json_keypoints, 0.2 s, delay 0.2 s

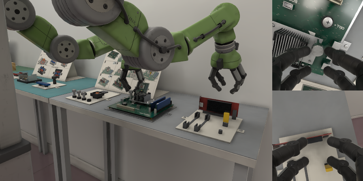R 569 -337 1020, 42 -7 -90, -17 -99 0, 30, tips 18 -23 147, 18 23 147, -18 23 147, -18 -23 147. L 529 67 960, 7 2 -100, -34 94 0, 21, tips 19 18 147, 18 -19 146, -18 -18 147, -18 18 147. Base. Camera -232 -488 1192, 79 56 -25, 58 -82 1
{"right": {"points": [518.4, -327.9, 1128.7, 572.9, -312.1, 1020.1, 564.5, -360.9, 1020.1], "thumb": [18.4, -22.6, 146.5], "index": [18.4, 22.9, 146.8], "middle": [-18.4, 23.1, 146.9], "ring": [-18.4, -23.2, 146.8]}, "left": {"points": [520.6, 64.6, 1079.8, 521.7, 86.5, 960.1, 535.4, 48.4, 960.1], "thumb": [18.6, 17.6, 146.6], "index": [18.4, -19.0, 146.4], "middle": [-18.4, -17.7, 146.7], "ring": [-18.4, 17.9, 146.7]}, "base": [0.0, 0.0, 0.000]}

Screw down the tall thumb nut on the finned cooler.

{"right": {"points": [518.1, -327.8, 1128.9, 572.7, -311.9, 1020.3, 564.3, -361.1, 1020.3], "thumb": [18.4, -23.3, 146.4], "index": [18.4, 23.6, 147.2], "middle": [-18.4, 23.5, 147.0], "ring": [-18.4, -23.6, 146.9]}, "left": {"points": [517.6, 68.7, 1078.0, 513.5, 81.3, 958.3, 530.3, 70.3, 958.3], "thumb": [18.6, 3.2, 141.2], "index": [18.4, 0.6, 138.5], "middle": [-18.4, 2.4, 138.6], "ring": [-18.4, -2.6, 138.6]}, "base": [0.1, 0.1, 0.000]}
